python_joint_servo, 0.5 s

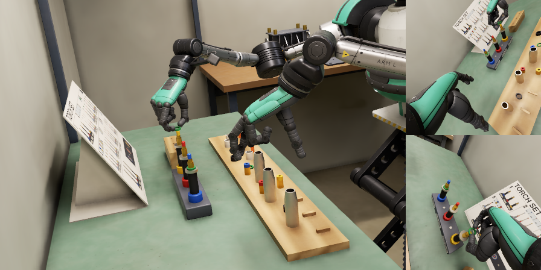R joints 77 25 -52 71 65 -73 -4, 652 -89 133, 0 0 -100, 78 63 0, 7, tips 18 31 106, 18 62 108, 6 44 65, -10 42 58, -22 41 52. L joints 80 73 -59 106 88 -69 2, 522 288 179, 0 0 -100, -87 49 0, 96, tips 16 12 123, 24 -106 124, 6 -106 125, -10 -40 66, -22 -39 60. Torso joints 251. Base. Camera 774 1106 519, -15 -93 -32, -97 20 -12
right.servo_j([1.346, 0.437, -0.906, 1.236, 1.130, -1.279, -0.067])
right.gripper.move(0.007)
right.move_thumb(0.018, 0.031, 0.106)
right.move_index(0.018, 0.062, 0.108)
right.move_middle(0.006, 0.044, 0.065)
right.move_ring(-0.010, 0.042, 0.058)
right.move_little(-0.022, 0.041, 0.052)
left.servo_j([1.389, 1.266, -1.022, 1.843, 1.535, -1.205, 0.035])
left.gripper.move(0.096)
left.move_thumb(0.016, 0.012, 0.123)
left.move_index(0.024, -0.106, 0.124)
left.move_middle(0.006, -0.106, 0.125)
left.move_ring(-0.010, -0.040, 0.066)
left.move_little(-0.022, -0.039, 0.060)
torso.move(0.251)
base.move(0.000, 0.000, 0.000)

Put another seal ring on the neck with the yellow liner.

right.servo_j([1.319, 0.458, -0.883, 1.214, 1.227, -1.232, -0.092])
right.gripper.move(0.000)
right.move_thumb(0.018, 0.033, 0.105)
right.move_index(0.019, 0.057, 0.107)
right.move_little(-0.021, 0.040, 0.053)
left.servo_j([1.387, 1.265, -1.023, 1.842, 1.535, -1.204, 0.034])
left.move_thumb(0.016, 0.011, 0.123)
left.move_index(0.023, -0.105, 0.124)
left.move_ring(-0.010, -0.041, 0.066)
left.move_little(-0.021, -0.039, 0.059)
